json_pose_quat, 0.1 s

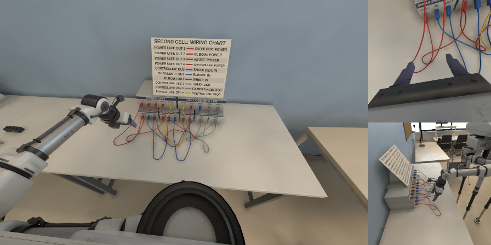R 634 345 136, 38 0 -93, 1 -100 0, 80. Base. Head 5 49. Camera 248 7 626, 66 6 -75, 9 -100 0
{"arm": {"position": [0.634, 0.345, 0.136], "rotation": [0.001, 0.982, 0.007, 0.191], "gripper": 0.080}, "base": [0.000, 0.000, 0.000], "head": [0.090, 0.849]}

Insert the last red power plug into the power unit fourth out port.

{"done": true}
